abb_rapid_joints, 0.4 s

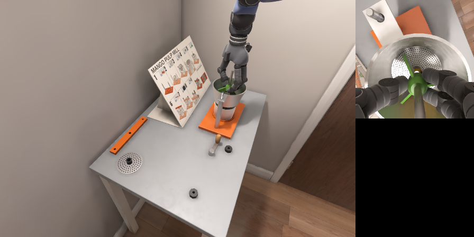R joints 121 34 -127 87 -73 26 -35, 867 -304 181, -1 0 -100, -99 10 1, 17, tips 0 -20 176, 15 20 178, -15 21 178. Torso joints 561. Base. Camera 453 280 618, 59 -44 -68, -60 -80 -1
MoveAbsJ [120.6,33.6,-127.2,86.8,-72.6,26.4,-35.4], vmax, fine, tool0;
g_MoveTo 17.5;
Set_thumb [0.0,-19.6,176.1];
Set_index [15.2,19.7,178.1];
Set_middle [-15.2,21.0,177.6];
Set_torso [561.4];
Set_base [0.0,0.0,0.0];

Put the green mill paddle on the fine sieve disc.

MoveAbsJ [119.6,33.6,-128.1,87.5,-70.5,25.3,-34.3], vmax, fine, tool0;
g_MoveTo 2.6;
Set_thumb [0.0,-10.8,172.8];
Set_index [15.2,12.7,176.0];
Set_middle [-15.2,15.0,175.6];
Set_torso [560.3];
